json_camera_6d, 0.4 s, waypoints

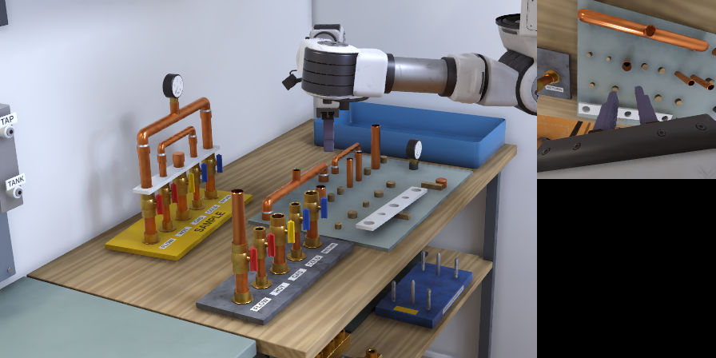R 130 -76 1922, 4 94 34, 9 -34 93, 27. Base. Camera 756, -4 -94 -34
{"arm": {"position": [0.130, -0.076, 1.922], "rotation": [-0.995, 0.004, 0.100, 0.093, -0.344, 0.934], "gripper": 0.027}, "base": [0.000, 0.000, 0.000]}

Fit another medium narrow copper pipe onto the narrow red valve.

{"arm": {"position": [0.187, -0.064, 2.066], "rotation": [-0.995, 0.003, 0.101, 0.094, -0.348, 0.933], "gripper": 0.027}, "base": [0.000, 0.000, 0.000]}
